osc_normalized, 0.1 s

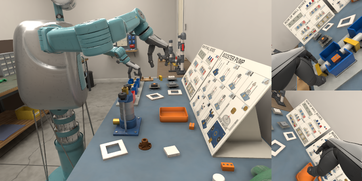R 516 -263 233, 0 0 -100, 100 0 0, 33, tips 15 13 124, 15 80 125, 6 44 74. L 494 218 49, -1 0 -100, -95 31 1, 34, tips 14 -14 124, 15 -81 125, 6 -44 71. Base. Camera 241 -1037 382, 19 93 -31, 97 -22 -7

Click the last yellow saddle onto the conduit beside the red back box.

[0.000, 0.000, 0.000, 0.000, 0.000, 0.000, 0.31, 0.000, 0.000, 0.000, 0.000, 0.000, 0.000, 0.000, 0.000, 0.000, 0.000, 0.000, 0.047, 0.000, 0.000, 0.000, 0.28, 0.000, 0.000, 0.000, 0.000, 0.000, 0.000, 0.000, 0.006, 0.006, 0.000, 0.000, 0.000]
